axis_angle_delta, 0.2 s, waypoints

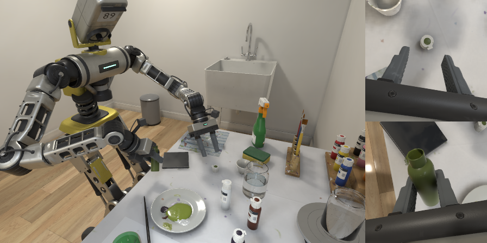R 419 -162 76, 31 56 -77, 93 -1 36, 29. L 579 -18 68, 45 -31 -84, -56 -83 0, 51. Camera 804 -710 556, -40 80 -44, 90 44 -2

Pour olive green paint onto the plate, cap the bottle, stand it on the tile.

right position: 0.0 0.0 0.0; gripper: 2.0
left position: 0.4 -0.3 -0.6; rotation: 0.00 0.00 1.00 1.5
